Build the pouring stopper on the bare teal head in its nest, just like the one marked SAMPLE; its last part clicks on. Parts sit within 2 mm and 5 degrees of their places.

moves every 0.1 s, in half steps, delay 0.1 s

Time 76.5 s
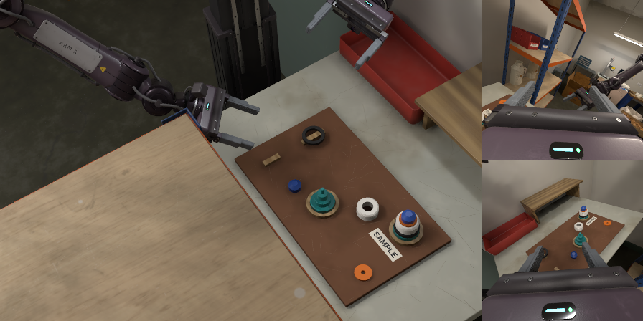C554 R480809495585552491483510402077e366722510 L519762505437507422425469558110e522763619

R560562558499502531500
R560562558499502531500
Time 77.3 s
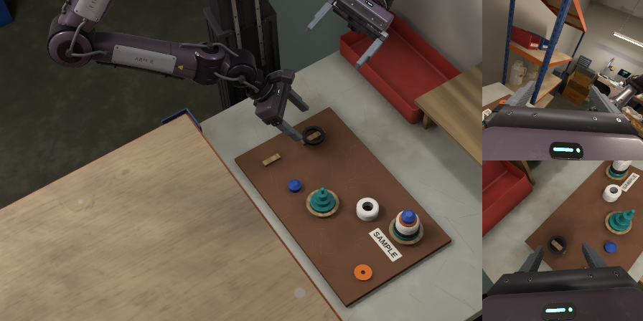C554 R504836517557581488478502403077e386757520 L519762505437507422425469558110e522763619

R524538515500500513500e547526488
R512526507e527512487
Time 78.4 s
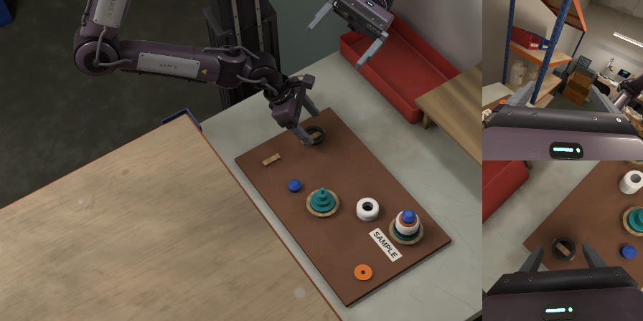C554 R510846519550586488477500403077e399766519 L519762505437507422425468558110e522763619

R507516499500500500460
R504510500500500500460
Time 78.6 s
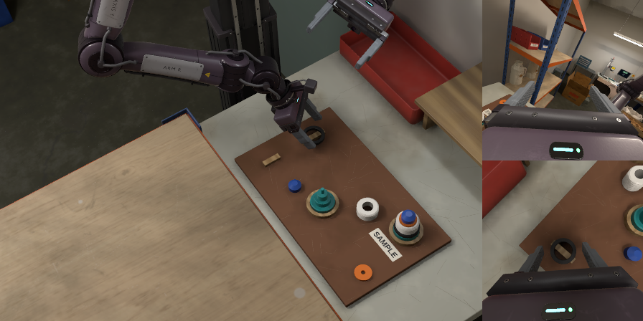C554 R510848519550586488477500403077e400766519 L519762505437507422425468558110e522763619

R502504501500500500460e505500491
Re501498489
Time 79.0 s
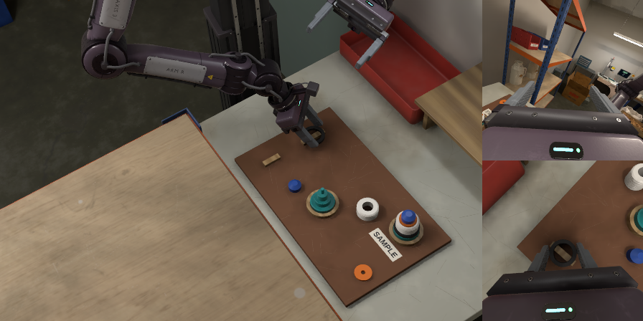C554 R511850518550586488477500403052e401766518 L519762505437507422425469558110e522763619

R498498504500500500490
R498498504500500500490
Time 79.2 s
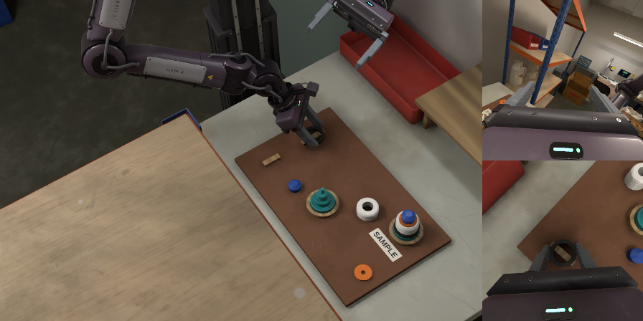C554 R511850518550586488477500403052e401766518 L519762505437507422425469558110e522763619

hold
R500500500
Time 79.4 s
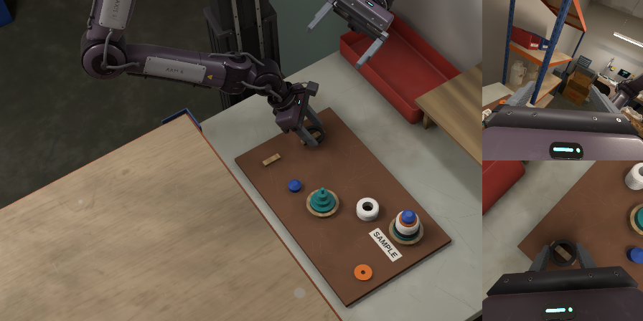C554 R511850519550586488477500403052e401766518 L519762505437507422425469558110e522763619

hold
hold
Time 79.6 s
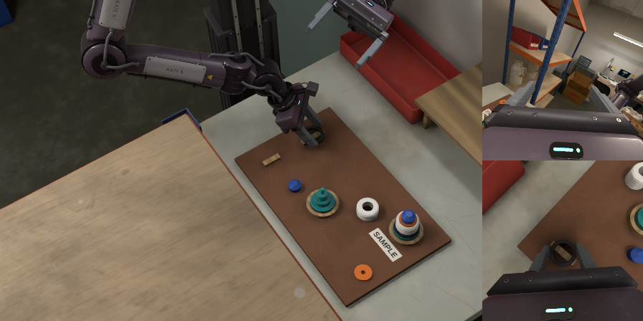C554 R511850518550586488477500403052e401766518 L519762505437507422425469558110e522763619

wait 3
R498498504
hold
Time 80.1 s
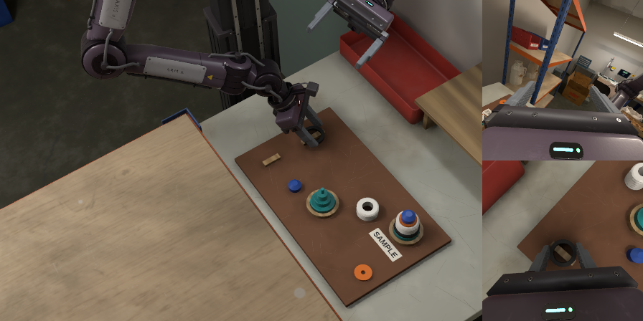C554 R511850518550586488477500403052e401766518 L519762505437507422425469558110e522763619

hold
hold
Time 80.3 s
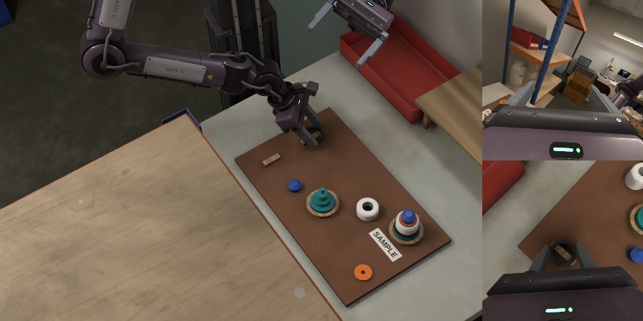C554 R511850519550586488477500403052e401766518 L519762505437507422425469558110e522763619

R499482497
R501462489500502500500
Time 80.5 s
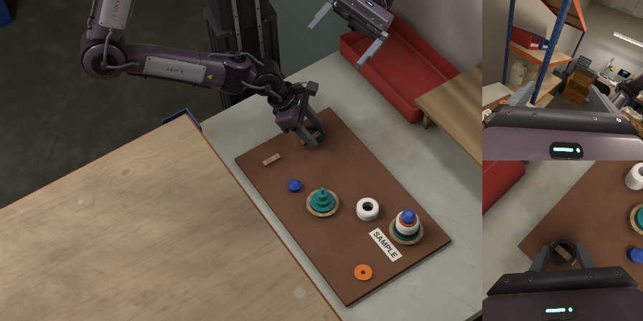C554 R511848518550586488477500403052e400766518 L519762505437507422425468558110e522763619

R502450467500510500500
R500448444500518500500
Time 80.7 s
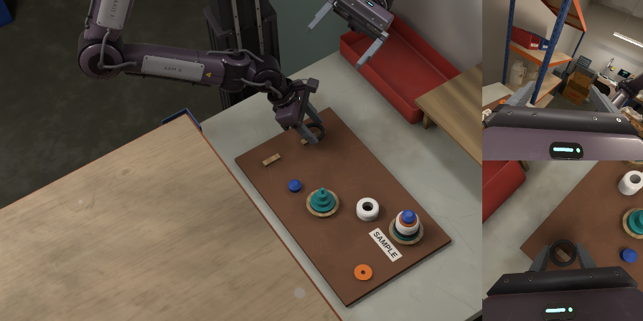C554 R511844517550586487475500403052e400765517 L519762505437507422425468558110e522763619

R503452425500524500500
R503460413500526500500
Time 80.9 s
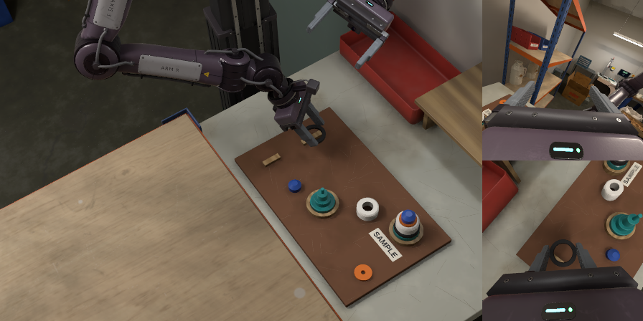C554 R511839509549586483467500406052e398764516 L519762505437507422425469558110e522763619

R504470407500526500500
R504478407500526500500e514506498
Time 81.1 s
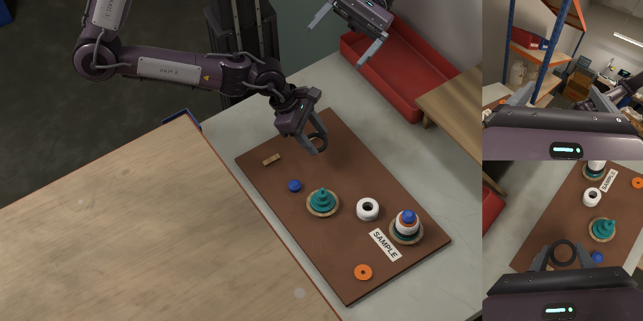C554 R512835499547586479458501409052e399764515 L519762505437507422425468558110e522763619

R503484409500526500500e520510501
R501490412499524502500e524510497
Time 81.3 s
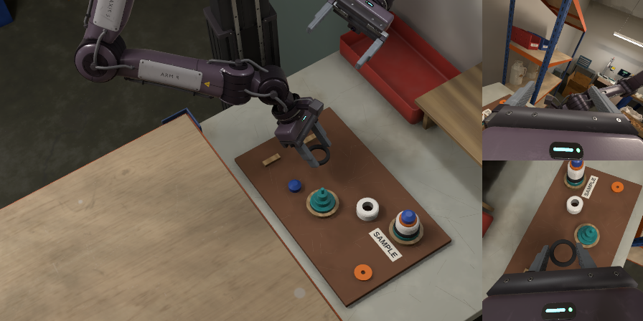C554 R512833488544586474449501414052e400765514 L519762505437507422425469558110e522763619

R501494424497520501500
R501498437498518499500
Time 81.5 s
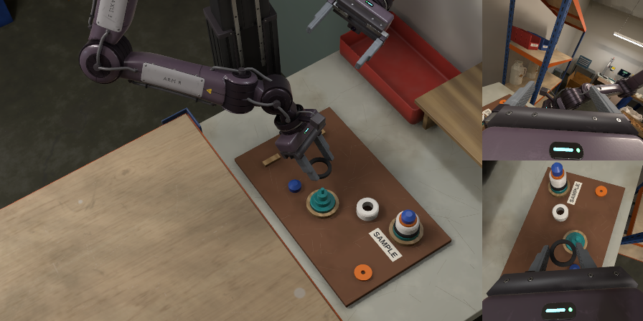C554 R512832477541586469440500420052e404766514 L519762505437507422425469558110e522763619

R500502457500512500500
R501504476500506500500
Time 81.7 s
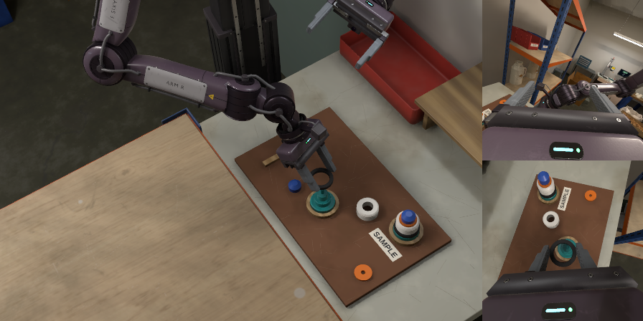C554 R513832472540586468436500423052e406766513 L519762505437507422425468558110e522763619

R498502490
R498500499
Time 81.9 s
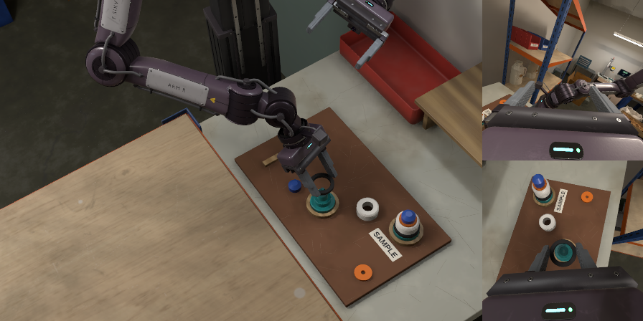C554 R513833470539586467435500424052e406767513 L519762505437507422425468558110e522763619

hold
hold
hold
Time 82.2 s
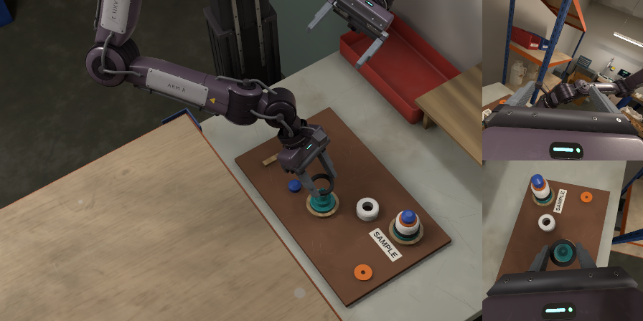C554 R512833470539586467435500424052e406766512 L519762505437507422425469558110e522763619

R500518500
R503536499
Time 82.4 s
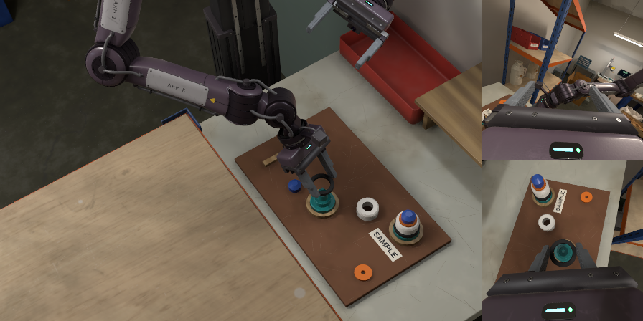C554 R513833470539586467436500424052e406766512 L519762505437507422425469558110e522763619

R503542499
R500538500
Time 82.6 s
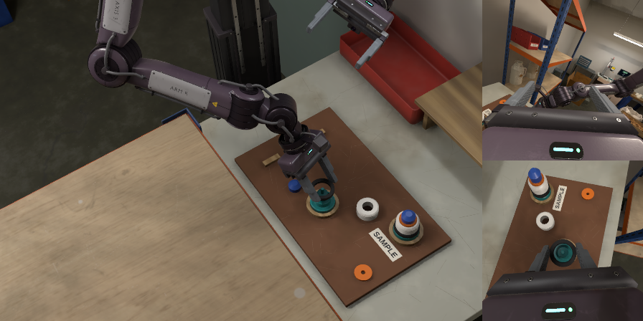C554 R513838470539586467436500424052e407767512 L519762505437507422425469558110e522763619

R499528502
R498518504
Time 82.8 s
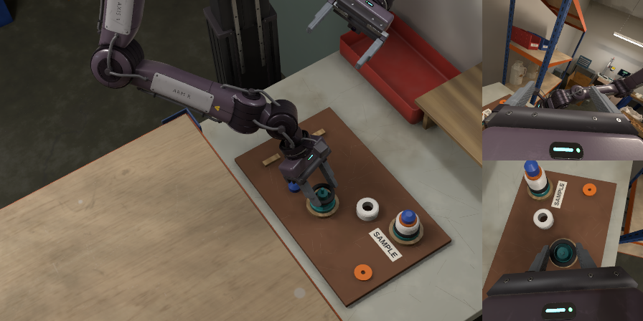C554 R513842470539586467436500424052e409767512 L519762505437507422425468558110e522763619

R499512502
R499512502e506504505
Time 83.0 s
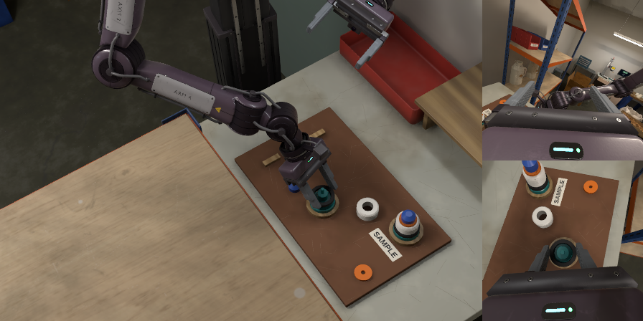C554 R513844470539586467436500424052e409767512 L519762505437507422425469558110e522763619

R499516502e507506508
R499514502
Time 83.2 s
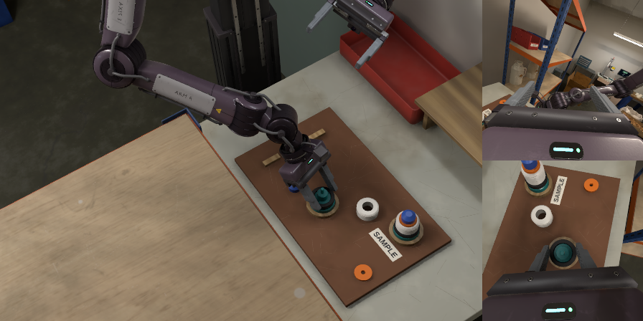C554 R513846470539586467436500423052e410768513 L519762505437507422425468558110e522763619

R499508502
hold
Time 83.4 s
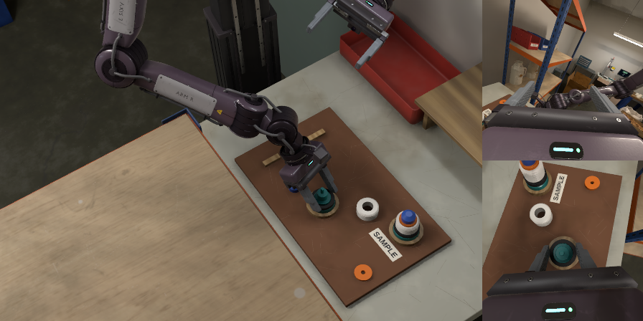C554 R513847470539586467436500424052e410768513 L519762505437507422425468558110e522763619

hold
R499502502500500500525
hold
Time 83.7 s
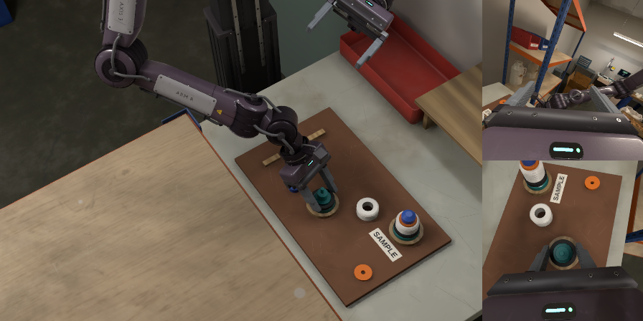C554 R513847470539586467436500424052e410768513 L519762505437507422425469558110e522763619

hold
hold
hold
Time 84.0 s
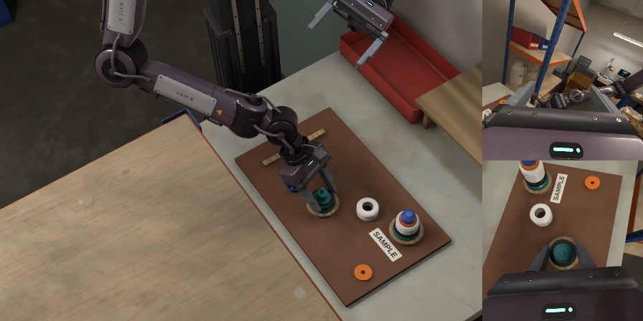C554 R513847470540586467436500424052e410768513 L519762505437507422425469558110e522763619

hold
hold
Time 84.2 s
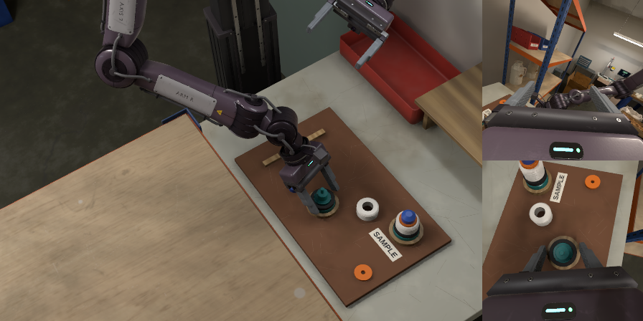C554 R513848470539586467436500424073e410768513 L519762505437507422425469558110e522763619

hold
hold
hold
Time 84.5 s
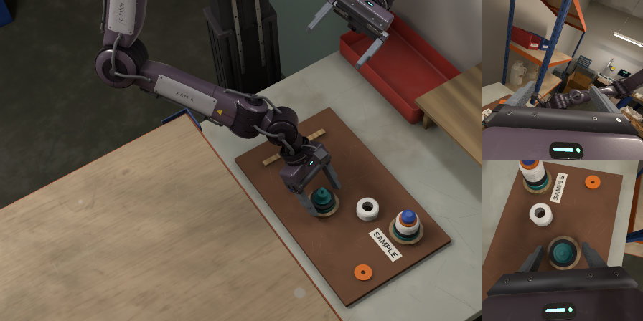C554 R513847470539586467436500424077e410768513 L519762505437507422425469558110e522763619

R510482498500498500500
R524468497498496499494
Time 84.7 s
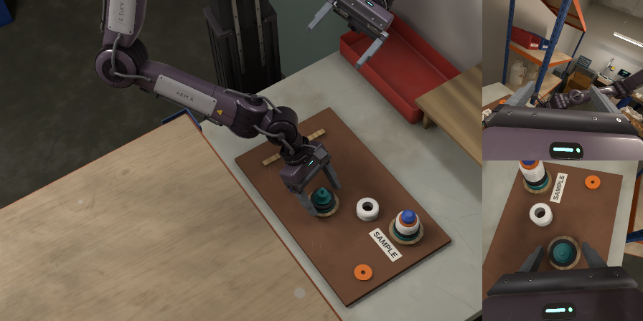C554 R514846470540586467436500423077e411768512 L519762505437507422425469558110e522763619

R552470491499494497500
R573480491499492497500
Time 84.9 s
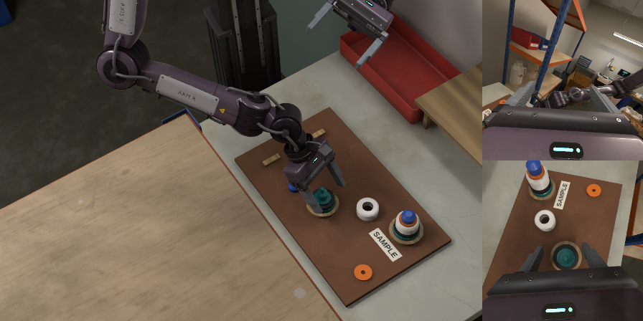C554 R519843469541585468438500422077e414769511 L519762505437507422425469558110e522763619

R578490489496490498504
R565500491496492498500
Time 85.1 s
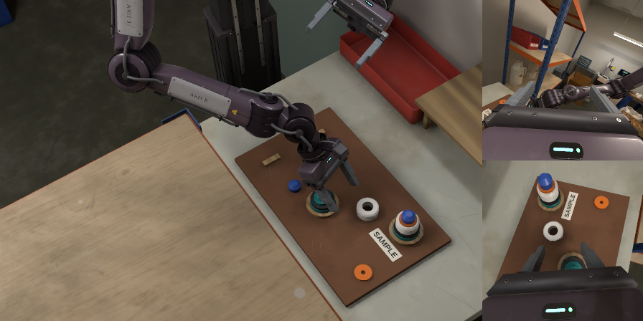C554 R526842468542585468440500420071e418769510 L519762505437507422425469558110e522763619

R545506492499494497500
R524508497
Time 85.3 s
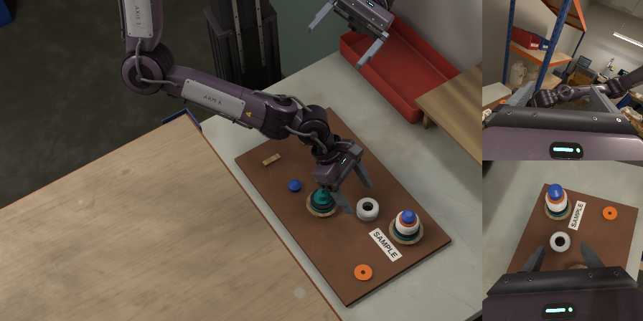C554 R533842466544584469442500418071e424769508 L519762505437507422425468558110e522763619

R509504500
hold
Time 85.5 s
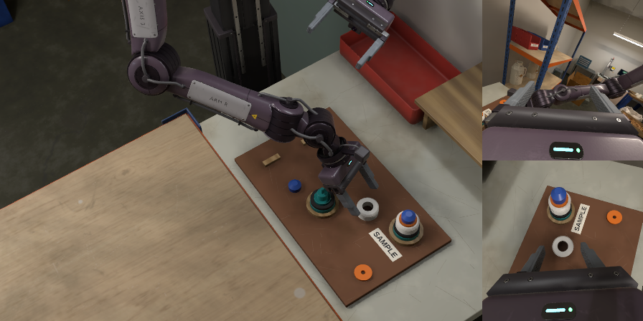C554 R535843466544584469443500418071e428769507 L519762505437507422425468558110e522763620

hold
hold
hold
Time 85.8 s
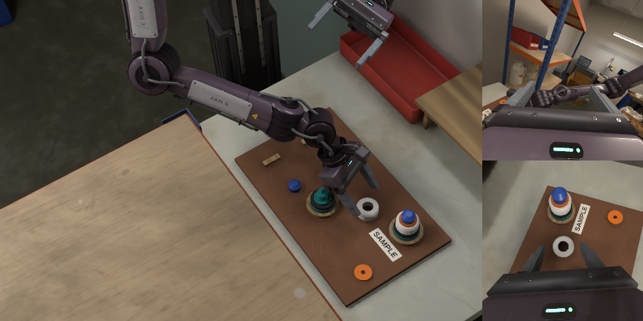C554 R535843466545584469443500418071e428769507 L519762505437507422425469558110e522763620

R505516496
R510534489498500499500
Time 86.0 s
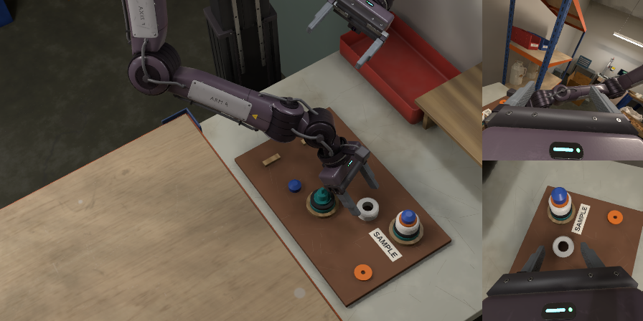C554 R535845466544584469443500418071e429769507 L519762505437507422425469558110e522763619

R512534490e529502504
R509526496
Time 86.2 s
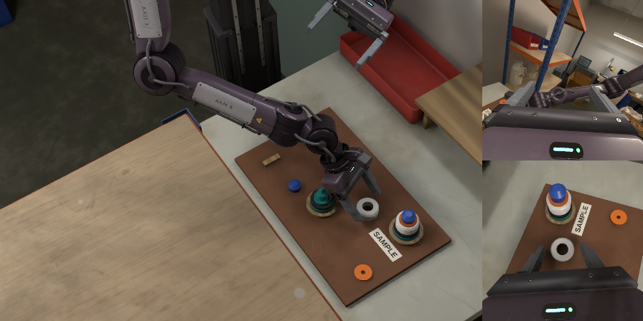C554 R537849464545584469443500418071e432769507 L519762505437507422425468558110e522763619

R504514500
hold
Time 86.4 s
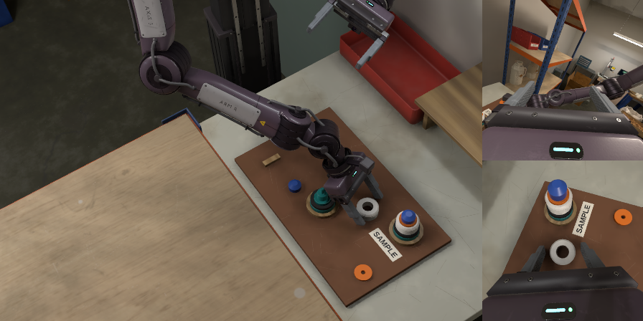C554 R538851464545584469443500418071e434769507 L519762505437507422425468558110e522763620

hold
R496500503500500500460
R497500501500500500460
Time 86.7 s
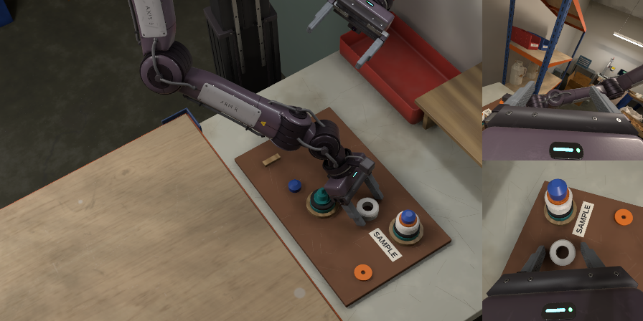C554 R537851464545584469443500418071e434769507 L519762505437507422425469558110e522763620

R499500502500500500460
hold
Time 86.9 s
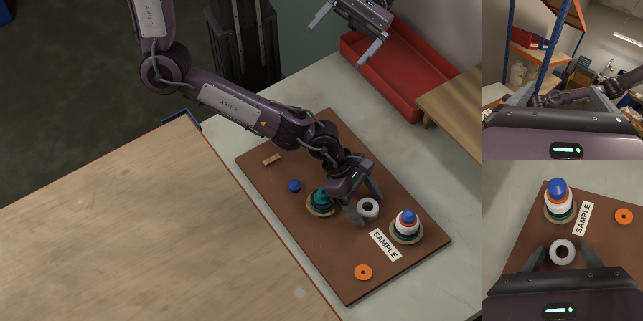C554 R537851464545584469443500418071e434769507 L519762505437507422425469558110e522763620

R499500502500500500460
R499498502500500500460
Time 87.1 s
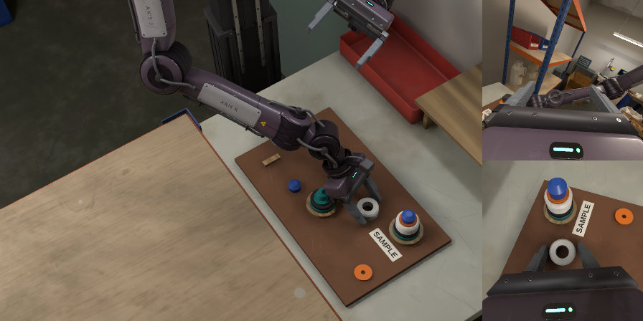C554 R537851464545584469443500418053e434769507 L519762505437507422425468558110e522763620

R499498502500500500490
R499498502500500500490
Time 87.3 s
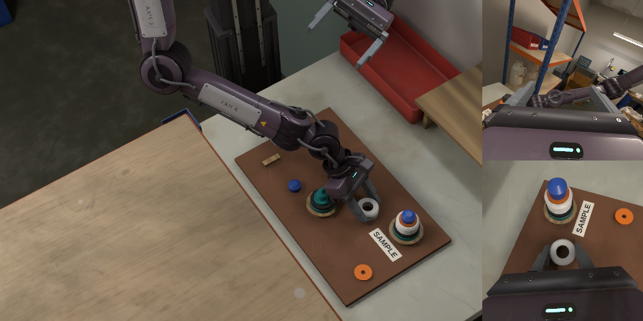C554 R537851464545584469443500418047e434769507 L519762505437507422425469558110e522763620

R497498501500500500490
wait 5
R497478501
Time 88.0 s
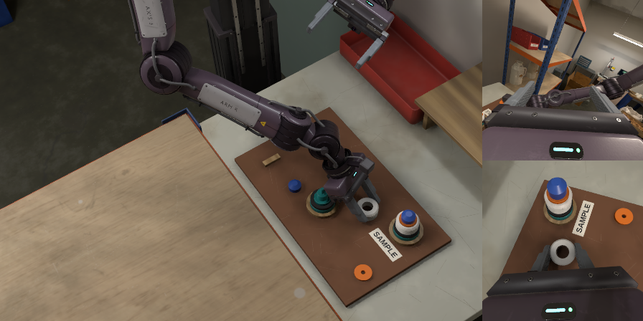C554 R537851464545584469443500418047e434769507 L519762505437507422425469558110e522763620

R492456503
R477436506500504500500
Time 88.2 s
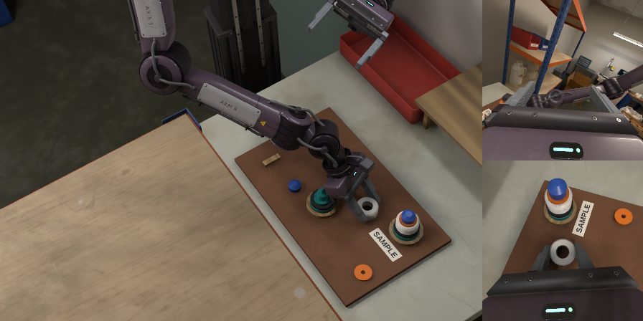C554 R537849464545584469443500418047e433769507 L519762505437507422425468558110e522763620

R459424510500506500500
R437430517500508500500e426498516
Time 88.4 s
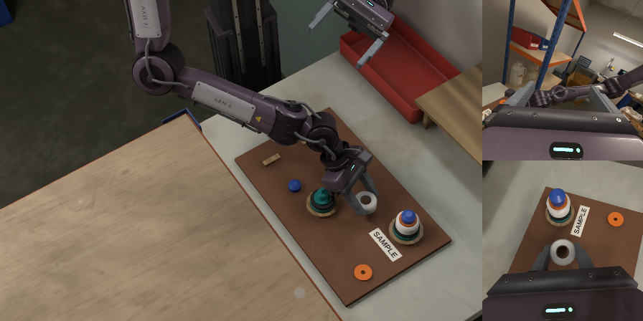C554 R534840465544584468441500419047e425769507 L519762505437507422425468558110e522763620

R421448522500508500500e420494523
R422472520500506500500e424490521
